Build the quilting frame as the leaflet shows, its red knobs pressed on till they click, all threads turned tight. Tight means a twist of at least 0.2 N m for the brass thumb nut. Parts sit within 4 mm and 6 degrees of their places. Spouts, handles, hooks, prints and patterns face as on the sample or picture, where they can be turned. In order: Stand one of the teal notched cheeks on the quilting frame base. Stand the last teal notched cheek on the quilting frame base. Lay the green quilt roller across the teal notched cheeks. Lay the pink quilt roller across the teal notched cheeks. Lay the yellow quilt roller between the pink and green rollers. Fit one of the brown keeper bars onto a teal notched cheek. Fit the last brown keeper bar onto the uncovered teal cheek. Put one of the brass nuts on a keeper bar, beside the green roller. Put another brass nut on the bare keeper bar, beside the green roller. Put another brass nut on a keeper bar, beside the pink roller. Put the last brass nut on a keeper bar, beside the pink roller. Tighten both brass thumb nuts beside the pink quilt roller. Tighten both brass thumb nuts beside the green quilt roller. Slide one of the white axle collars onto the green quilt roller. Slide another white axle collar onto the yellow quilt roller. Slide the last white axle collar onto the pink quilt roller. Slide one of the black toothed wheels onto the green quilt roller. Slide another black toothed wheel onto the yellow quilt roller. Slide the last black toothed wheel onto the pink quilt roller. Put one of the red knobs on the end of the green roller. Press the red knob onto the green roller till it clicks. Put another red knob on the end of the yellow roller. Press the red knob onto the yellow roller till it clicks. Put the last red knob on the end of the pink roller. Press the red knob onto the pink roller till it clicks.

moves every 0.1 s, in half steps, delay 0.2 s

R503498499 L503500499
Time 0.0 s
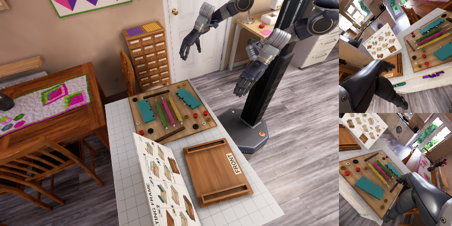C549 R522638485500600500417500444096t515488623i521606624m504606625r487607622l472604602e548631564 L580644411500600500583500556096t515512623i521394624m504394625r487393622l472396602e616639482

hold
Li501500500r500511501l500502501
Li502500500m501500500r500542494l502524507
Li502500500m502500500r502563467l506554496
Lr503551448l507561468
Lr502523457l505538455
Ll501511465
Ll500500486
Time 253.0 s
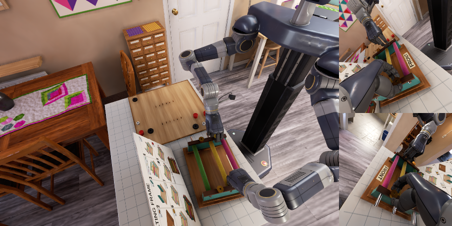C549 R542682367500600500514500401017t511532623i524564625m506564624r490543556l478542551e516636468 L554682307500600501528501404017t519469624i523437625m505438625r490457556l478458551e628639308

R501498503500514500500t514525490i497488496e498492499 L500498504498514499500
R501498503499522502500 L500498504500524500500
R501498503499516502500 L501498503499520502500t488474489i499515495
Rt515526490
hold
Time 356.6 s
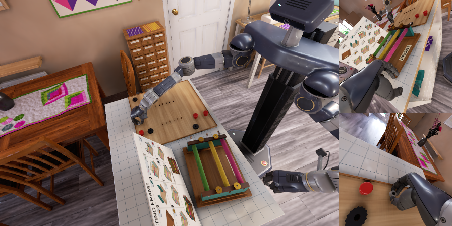C549 R433706415500600500400500508010t515535623i524562625m505557624r490540561l479540556e513647471 L592686308500600500594500465032t515477624i524430625m506430625r490460566l479461559e680666322

Rt502513495i498491497m500496498l500500498
Rt501511497i498492498m500497499r500501498l500501498
Rl500501498
R502498501i498492497r499501499
R501490503t502514495i498491496m500496498r499501499l500501499
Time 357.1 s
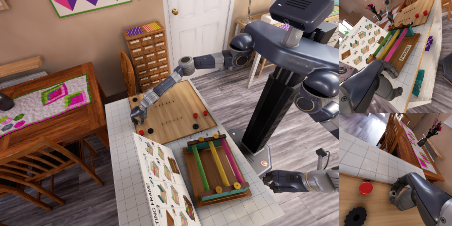C549 R433706415500600500400500508010t514534623i524561625m506558624r491540558l479541552e513647471 L592686308500600500594500465032t515477624i524430625m506430625r490460566l479461559e680666322

R504478502t502512496i498492497m500497499
R508462502498502499500t502513496i499491497m500496498r500501499
R518452500495504497500m500496499r500502499
R538454499487508489500e500478527
R559464498482512482500e502482537
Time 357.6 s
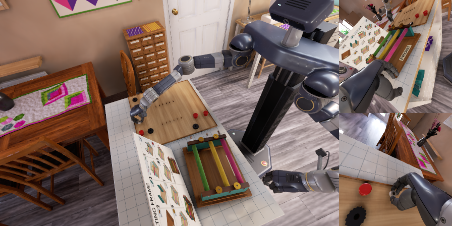C549 R433702415500600500400500509010t514535624i524562625m506558624r490541557l478542551e513645472 L592686308500600500594500465032t515477624i524430625m506430625r490460566l479461559e680666322

R571474497479516479500i497490497m500495498
R573482496477516478500t502515495i497489497m500494498
R576488495476516477500t502517494i497488496m500493497
R576490495476518477500t502518494i498487496
R576492495476518477500t502519493e511520537
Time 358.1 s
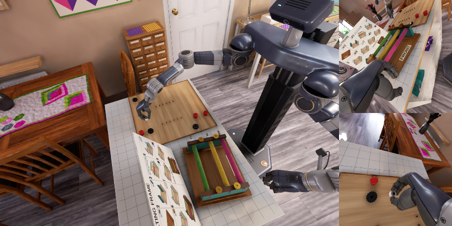C549 R449693413514597483403517519010t515535624i524562625m506558625r490543556l478542551e514642482 L592686308500600500594500465032t515477624i524430625m506430625r490460566l479461559e680666322

R576496495475516474500m499493497e513520537
R575498496476516475500
R575498496476518477500
R574498494476518477500
R574500494476516477500e522538533
